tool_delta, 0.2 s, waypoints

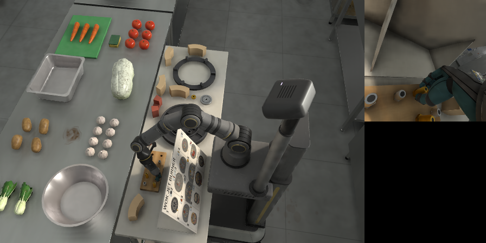R -153 1509 678, 0 100 0, 58 0 -81, 15, tips 13 24 105, 18 52 106, 4 52 106. Base. Camera 1560, -1 83 56, 100 1 0

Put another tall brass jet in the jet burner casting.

R500500501500500500485t500505500i500494500m500494500 B500499499
